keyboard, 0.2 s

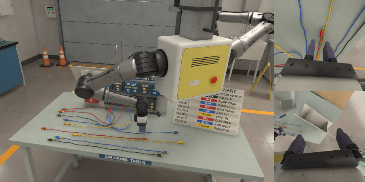R 500 302 1432, 0 100 0, 91 0 42, 94. L 55 751 1055, 7 100 -1, -10 0 -99, 26. Base. Camera 828, 1 43 90, 100 -3 0

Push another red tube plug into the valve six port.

L> a2 f1 s4 e1
